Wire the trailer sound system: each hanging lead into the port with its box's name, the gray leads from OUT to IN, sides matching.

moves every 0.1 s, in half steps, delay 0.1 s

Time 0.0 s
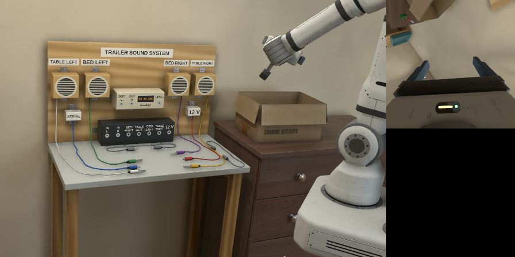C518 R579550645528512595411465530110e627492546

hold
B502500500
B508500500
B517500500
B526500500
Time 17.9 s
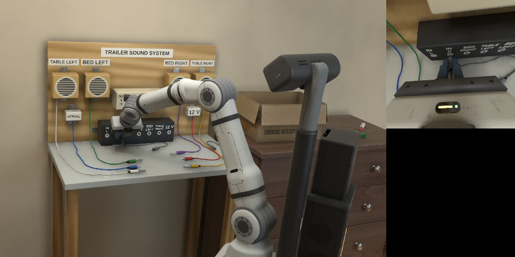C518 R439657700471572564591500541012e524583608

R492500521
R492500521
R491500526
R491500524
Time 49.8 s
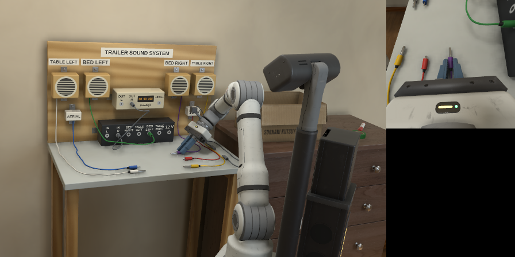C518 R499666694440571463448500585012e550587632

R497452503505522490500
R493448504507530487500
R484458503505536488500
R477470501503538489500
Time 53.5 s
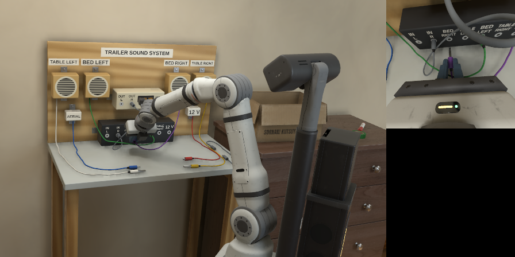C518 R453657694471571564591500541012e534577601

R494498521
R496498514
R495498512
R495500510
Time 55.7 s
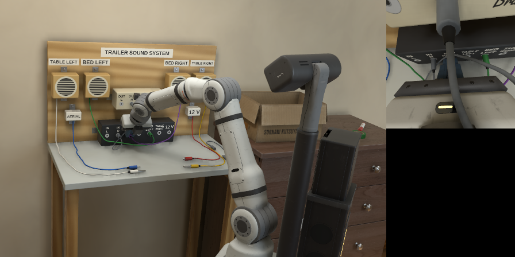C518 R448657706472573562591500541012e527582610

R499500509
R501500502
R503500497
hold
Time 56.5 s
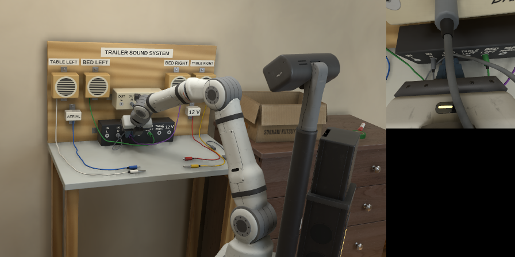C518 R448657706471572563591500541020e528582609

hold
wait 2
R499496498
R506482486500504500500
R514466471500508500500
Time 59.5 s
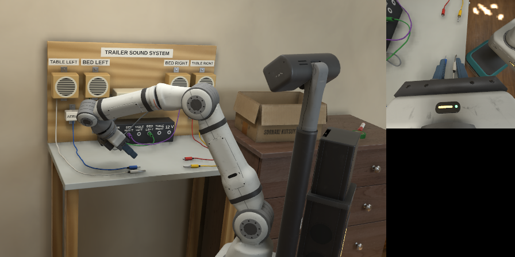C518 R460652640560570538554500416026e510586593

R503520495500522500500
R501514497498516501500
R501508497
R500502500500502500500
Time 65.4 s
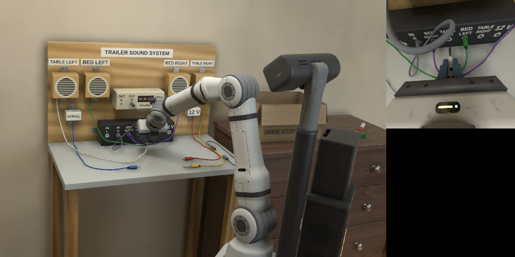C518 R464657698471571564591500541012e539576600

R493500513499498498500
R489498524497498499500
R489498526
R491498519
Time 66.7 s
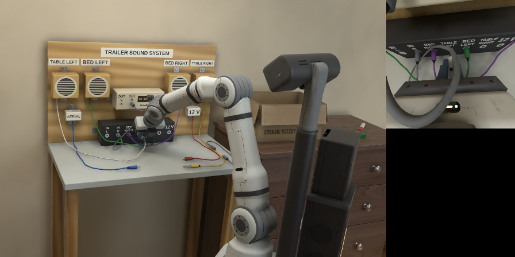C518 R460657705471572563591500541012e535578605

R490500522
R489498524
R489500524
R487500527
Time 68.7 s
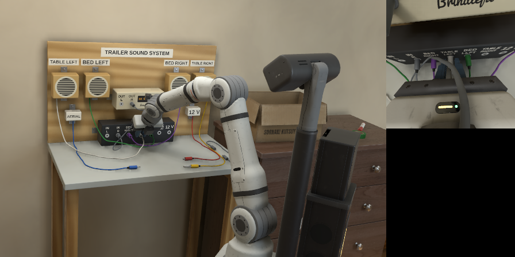C518 R458657710471572563591500541024e533580609

hold
R500498500
R499494498500498500500
R506482486499496498500
R513466469497494499500
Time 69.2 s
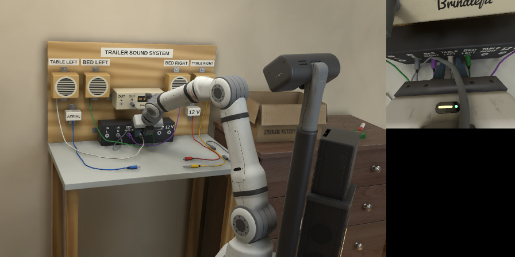C518 R458657710471572563591500542026e533580609

R527450452495486497500
R535446445492476496500
R542460453492468496500
R542482468495464497500
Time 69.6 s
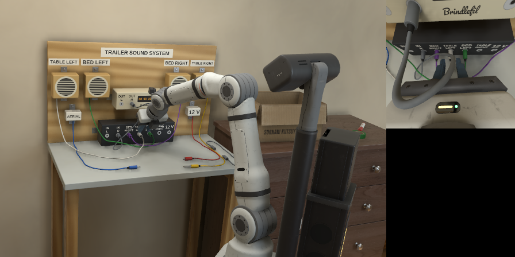C518 R463648702467575558587500550026e540576601

R540500479497460497500
R539506484499460496500
R539506484499460496500
R541506483499460498500
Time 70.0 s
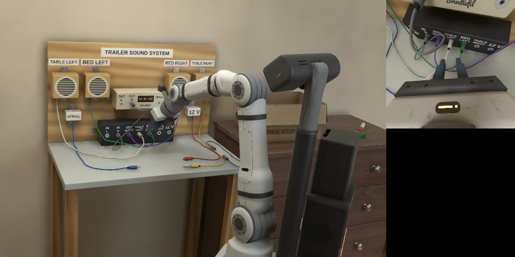C518 R471647696455577545571500571026e548574597

R540504481499460498500
R541506483499460498500
R541506483499460498500
R543506482499460498500
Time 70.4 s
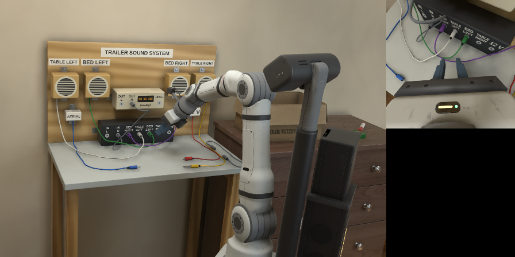C518 R479648693445578531549500587026e551573596

R542504481499462498500
R541504483500462500500
R541504483499460503500
R543506482499460503500
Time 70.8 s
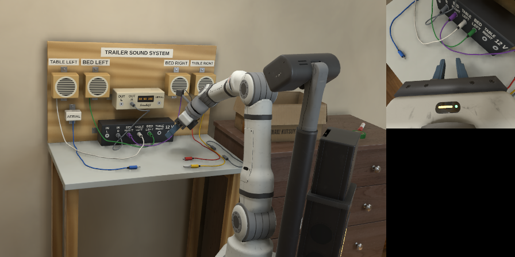C518 R488649690439578515524500597026e553573598

R544506480501460502500
R544506480501462502500
R545506482499462503500
R545506482499462503500
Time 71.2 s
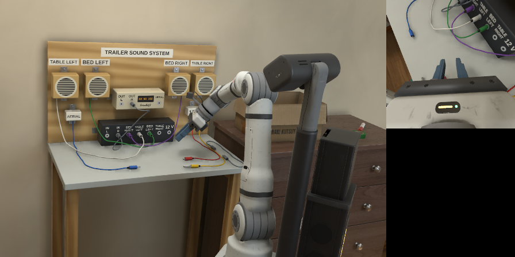C518 R497649686436576498496500600026e554574602

R545504482501462502500
R543506482500462500500
R535510485499468503500
R530516489497474505500
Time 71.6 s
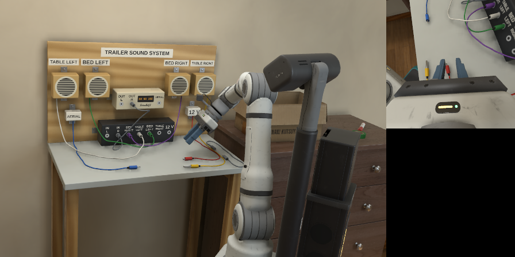C518 R506650682437575480470500595026e556576607

R516526491496484508500
R505530496497492509500
R499524498
hold
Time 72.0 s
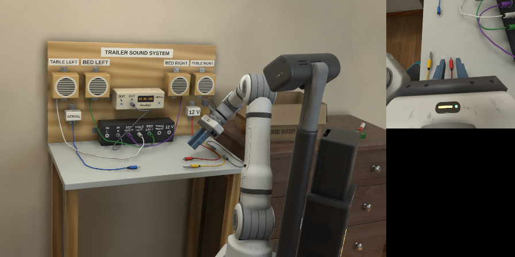C518 R509655681437572471458500591026e556577613

R500500500
hold
hold
R497514499
R493530498
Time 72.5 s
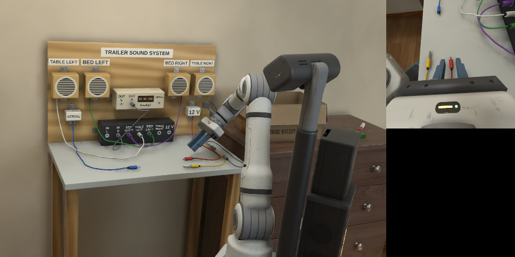C518 R509656681436571471458500591026e556578613

R491540497
R492538496
R495532497
R497524499
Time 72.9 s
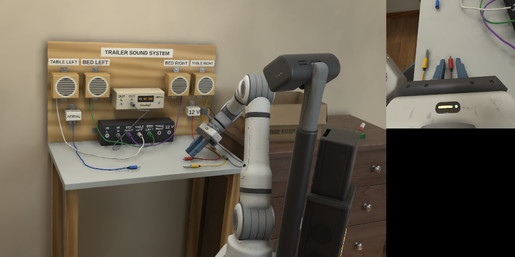C518 R508663680436571470458500591026e556578616

R497514499
hold
R500500500
hold
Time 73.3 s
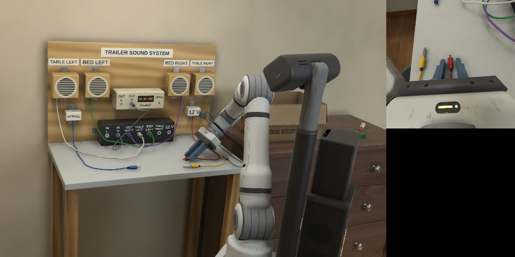C518 R507666680436571471458500591026e555579617

hold
R500500500500500500474
hold
hold
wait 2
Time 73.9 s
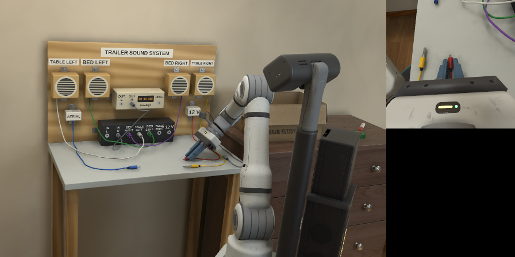C518 R507666680436571471458500591012e555579617

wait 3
R501488502500506500500
R501468502500512500500
R497450505500522500500
R495440510500530500500
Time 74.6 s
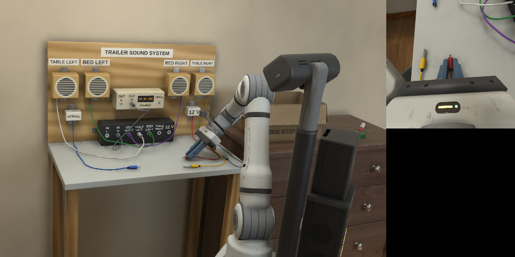C518 R508664680435571473462500592012e556578615

R491448518501536502500
R487466525501538502500
R484484530498540501500
R483492533500540500500
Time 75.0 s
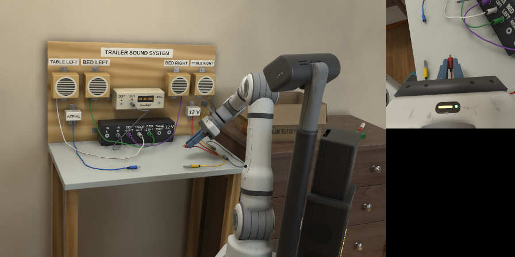C518 R506654683430571489484500599012e557575606

R485494532500540500500
R483494533500538500500
R483494533500538500500
R485494532500540500500
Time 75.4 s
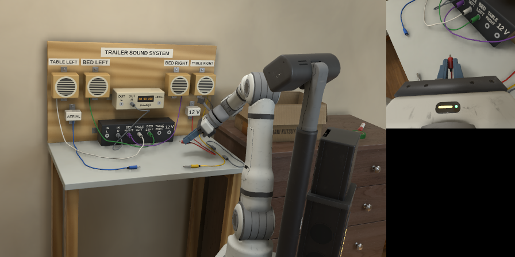C518 R502653690430571508511501599012e556574601

R487492531500540500500
R487492531500540500500
R485494532500538500500
R487496531500538500500
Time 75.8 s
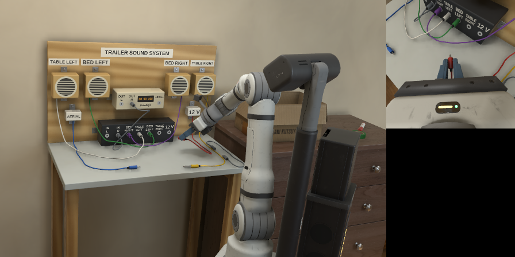C518 R499652696435571526538501592012e556573597

R487496531500540500500
R489494531500540500500
R489494531500540500500
R489494531500538500500
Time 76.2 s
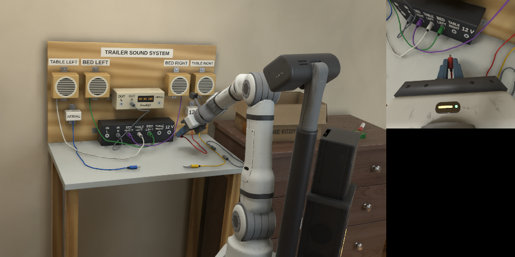C518 R496651703445571543562501579012e555573596

R487498531500538500500
R487504533500538500500
R488516535500536500500
R488528535500532500500
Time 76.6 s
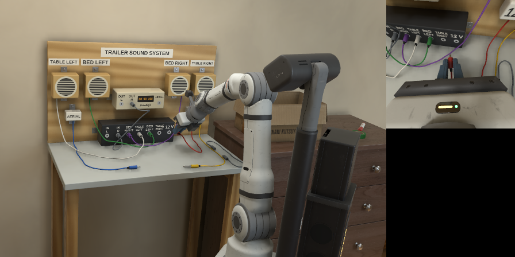C518 R494651709458572556580500560012e552573597

R489530533500526500500
R492528528500520500500
R495520518500514500500
hold
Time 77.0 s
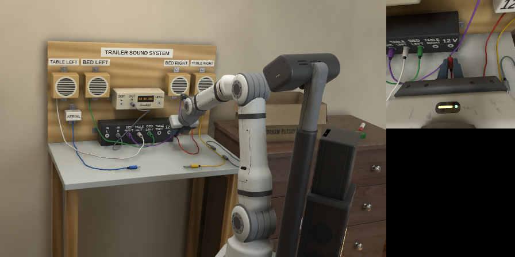C518 R492656716470572563590500544012e547575603

R501502502
hold
hold
R495498512
R490498522
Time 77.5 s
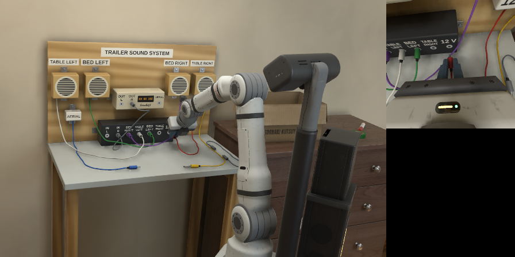C518 R491657717472572564591500541012e546576605

R489500524
R491498519
R494498514
R495500512
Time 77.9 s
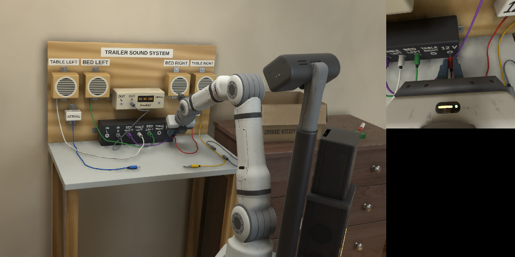C518 R489657721472572564591500541012e545577608

R497500509
R496498508
hold
R497500505
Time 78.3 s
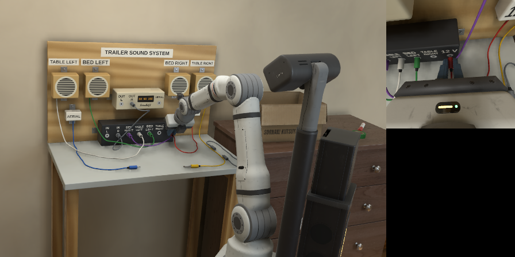C518 R489657723472572563591500541012e544578610

hold
hold
R495500512
R493500519
R491500524
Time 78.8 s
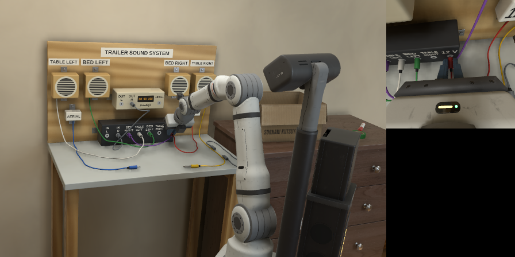C518 R488657723472572563591500541012e544578610

R491500524
R490500522
hold
hold
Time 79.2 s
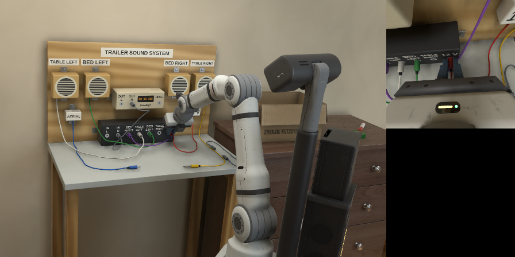C518 R488657724472573562591500541012e543579612

R494500514505500503500
R498500507
R501500502
R501500497
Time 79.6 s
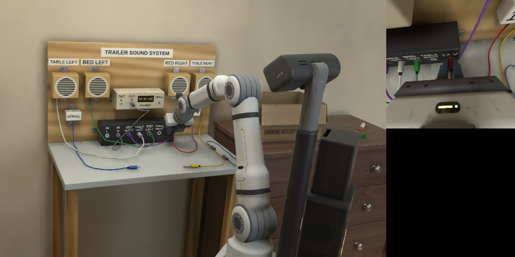C518 R488657724472573563591500541012e543578612

R503500495
hold
hold
R503500495497500499514
hold
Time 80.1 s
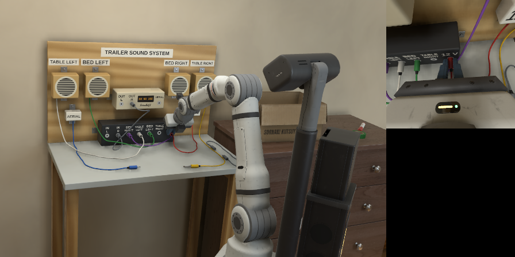C518 R488657724471571564591500541012e543578611

hold
hold
R500500500
hold
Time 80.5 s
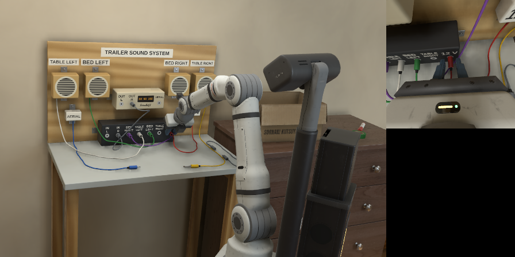C518 R488657724472572563591500541026e544578611

hold
R500498500
R500494500
R506482486500498500500
R513466469500494500500
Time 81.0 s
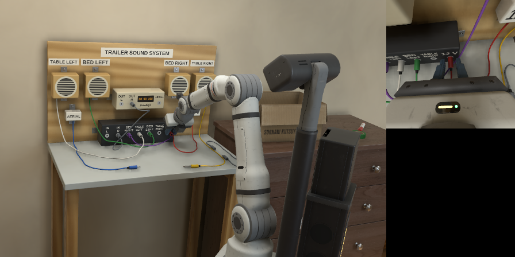C518 R488657724472572563591500541026e544578611

R521450447502486499500
R526444437503480501500
R524460442500478500500
R516482457500478500500
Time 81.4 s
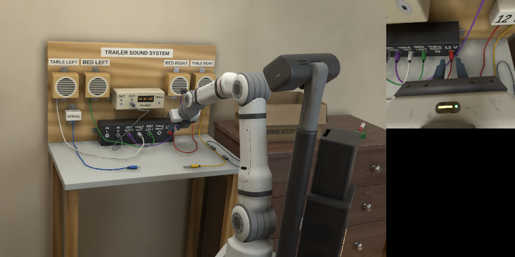C518 R492648715466572561588500548026e549574600

R510498472500480500500
R512500471500480500500
R517502461499474498500
R521506452499466498500
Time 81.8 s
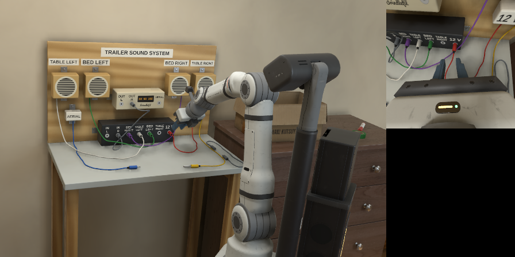C518 R495646707458571556580500560026e553573594

R523506447500460500500
R523506447500460500500
R523506447500460500500
R523506445500460500500
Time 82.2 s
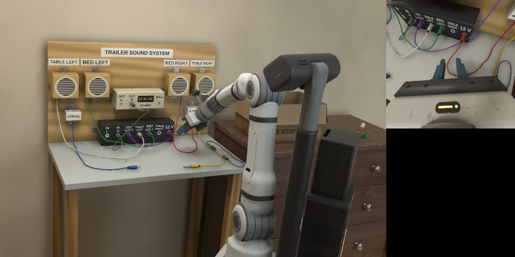C518 R499647697445572544562500578026e557572589

R524506444500462500500
R524506444500462500500
R524506444500460500500
R524506444500460500500
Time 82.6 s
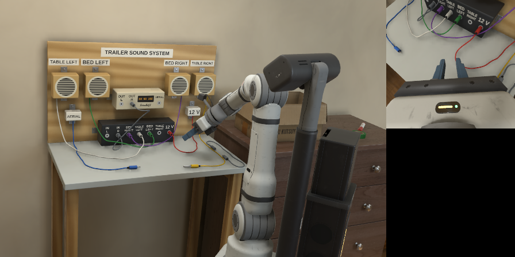C518 R504648686435571528539500592026e559571585

R526508444500462500500
R526506444500462500500
R527506445500462500500
R525508446499460498500
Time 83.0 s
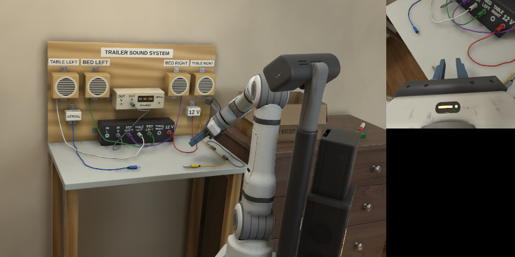C518 R510649675430571510513500599026e559571584

R522512451499462498500
R517518461498462501500
R511522476498468501500
R507524487500472500500
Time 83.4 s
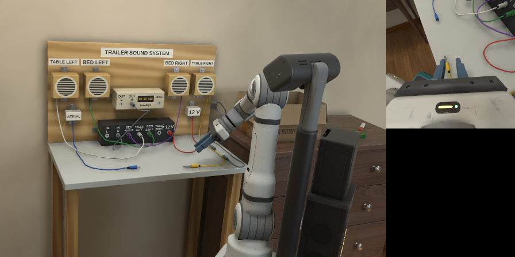C518 R514652665430571491487500599026e560572586

R502520493500478500500
R501516496500484500500
R499510498
R500504500
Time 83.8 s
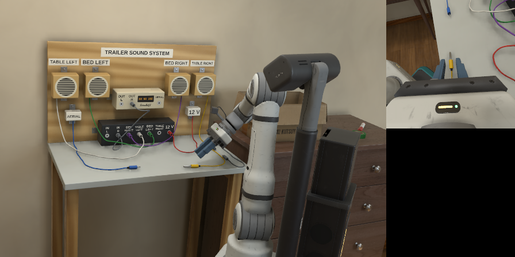C518 R515656663432570479471500596026e559572592

R500500500500500500500
hold
hold
R498514501
R494530500
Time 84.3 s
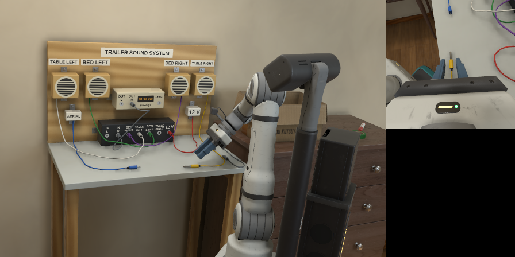C518 R515656663432571479470500595026e559572593

R491540499
R492538496
R495532497
R497524499
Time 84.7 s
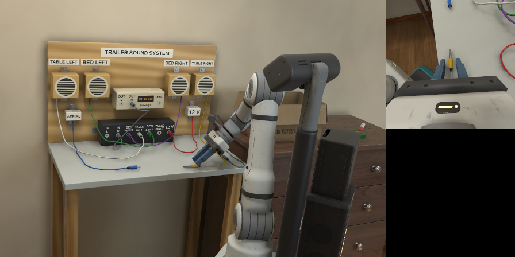C518 R514664662432570479470500595026e559573596

R500514500
R500504500
hold
hold
hold
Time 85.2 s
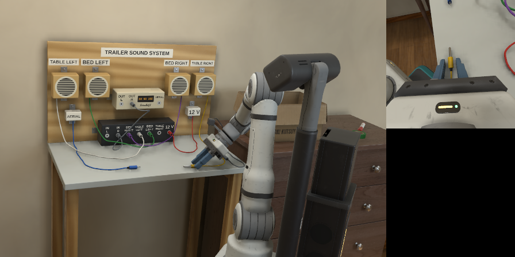C518 R514666662432571479470500595026e559573598

R500500500500500500474
hold
hold
hold
hold
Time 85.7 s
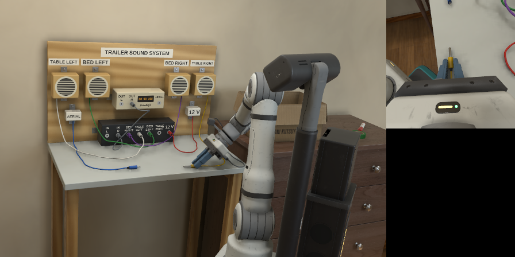C518 R514666662432571479470500595013e559573598

hold
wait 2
R500496500499502498500
R501478502501508496500
R499458504501516496500
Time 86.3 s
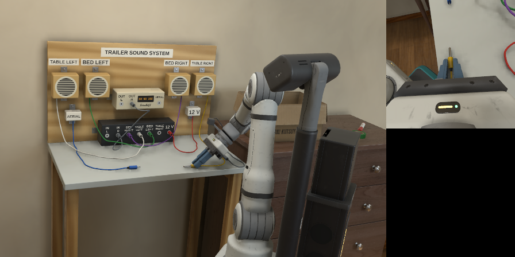C518 R514666662433571479471500596012e559573598

R495444510502526493500
R487444519502532493500
R478458530500538494500
R471476541499540496500
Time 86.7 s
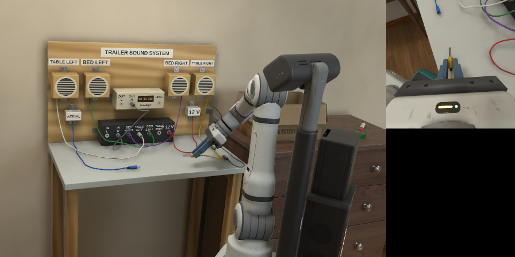C518 R512655665434574493489500599012e559572587

R466490546499540496500
R466492544501540496500
R468494544501540496500
R468494544499540498500
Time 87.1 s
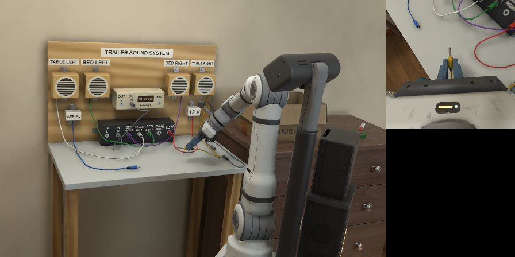C518 R505653674437577510517500599012e559571584

R466494546499540498500
R466494546500540500500
R468492546502540499500
R469494543503540501500
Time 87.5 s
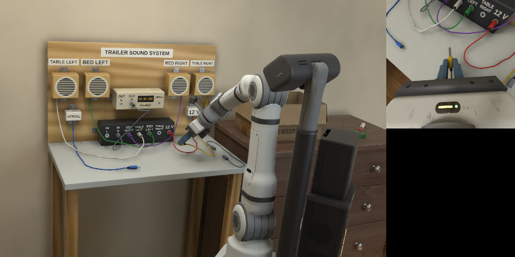C518 R498652683443578527543500590012e558571585

R468494544503540501500
R468494544501540502500
R470494545501540502500
R471494542503542503500
